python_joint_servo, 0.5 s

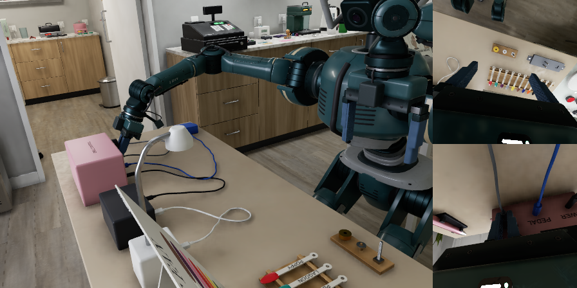R joints 108 59 -118 78 -90 53 -156, 611 -429 50, 48 -3 -87, 6 100 0, 11. L joints 148 56 -117 116 -53 98 -125, 339 241 232, 0 0 -100, 0 100 0, 110. Torso joints 257. Base. Camera 858 565 484, -47 -79 -39, -84 54 -6
right.servo_j([1.883, 1.024, -2.051, 1.356, -1.563, 0.929, -2.729])
right.gripper.move(0.011)
left.servo_j([2.576, 0.973, -2.036, 2.027, -0.926, 1.706, -2.174])
left.gripper.move(0.110)
torso.move(0.257)
base.move(0.000, 0.000, 0.000)

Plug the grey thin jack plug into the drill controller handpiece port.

right.servo_j([1.884, 1.037, -2.050, 1.376, -1.589, 0.906, -2.711])
right.gripper.move(0.000)
base.move(0.000, 0.000, 0.001)
